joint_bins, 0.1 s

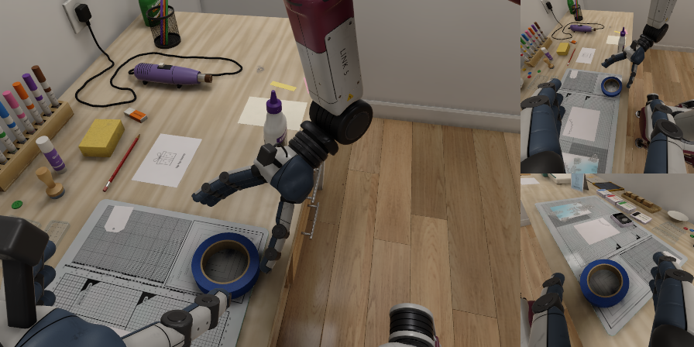R joints 124 -3 -9 127 129 -75 -104, 506 -125 862, 56 67 -50, 82 -55 17, 126, tips 0 -75 145, 23 74 147, 0 74 147, -23 74 147. L joints 148 43 33 117 -3 -27 7, 512 86 1069, 14 -77 -62, -99 -12 -8, 126, tips 0 76 145, 23 -74 147, 0 -74 147, -23 -74 147. Torso joints 185. Camera 349 192 1362, 22 -64 -74, -96 -26 -7

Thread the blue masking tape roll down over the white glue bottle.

123 128 129 124 130 128 127 255 128 128 128 128 128 128 128 128 128 128 128 128 128 128 128 128 128 128 128 255 128 128 128 128 128 128 128 128 128 128 128 128 128
